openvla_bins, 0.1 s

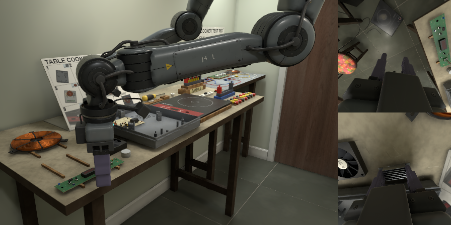R -260 69 1002, -2 96 29, -83 -18 53, 53. L -137 128 570, -1 95 31, -21 -31 93, 40. Base. Camera 1195, 2 -95 -30

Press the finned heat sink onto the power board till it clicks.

128 128 128 128 128 128 37 128 128 128 128 128 128 109 128 128 128
